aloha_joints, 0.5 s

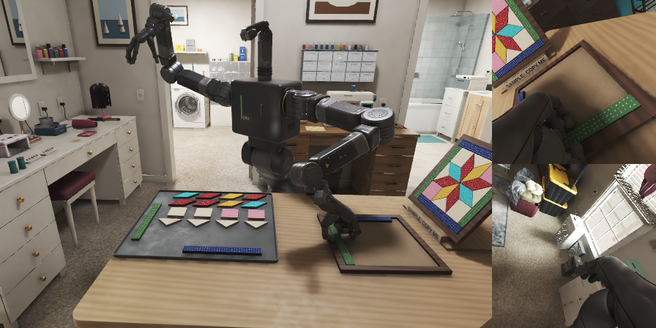R joints 133 69 -68 96 95 -115 29, 342 -393 475, 0 0 -100, 100 0 0, 96, tips 15 -12 123, 21 106 124, 4 106 125, -13 107 122, -28 104 102. L joints 84 78 -102 97 65 -102 155, 338 560 10, 6 6 -100, 67 -75 0, 13, tips 17 -27 107, 18 -66 108, 6 -44 74, -10 -41 65, -22 -39 57. Torso joints 292. Base. Camera 1059 851 514, -69 -63 -35, -67 74 1
[1.469, 1.354, -1.774, 1.685, 1.134, -1.782, 2.699, 0.13, 0.017, -0.027, 0.107, 0.018, -0.066, 0.108, 0.006, -0.044, 0.074, -0.010, -0.041, 0.065, -0.022, -0.039, 0.057, 2.328, 1.202, -1.186, 1.681, 1.653, -2.015, 0.503, 1.00, 0.015, -0.012, 0.123, 0.021, 0.106, 0.124, 0.004, 0.106, 0.125, -0.013, 0.107, 0.122, -0.028, 0.104, 0.102, 0.292, 0.000, 0.000, 0.000]

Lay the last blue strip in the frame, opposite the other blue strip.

[1.528, 1.347, -1.724, 1.742, 1.109, -1.860, 2.605, 0.15, 0.017, -0.026, 0.107, 0.017, -0.067, 0.108, 0.006, -0.044, 0.074, -0.010, -0.041, 0.066, -0.022, -0.040, 0.059, 2.328, 1.202, -1.187, 1.681, 1.653, -2.015, 0.503, 1.00, 0.015, -0.012, 0.123, 0.021, 0.106, 0.124, 0.004, 0.106, 0.125, -0.013, 0.107, 0.122, -0.028, 0.104, 0.102, 0.292, 0.000, 0.000, 0.000]
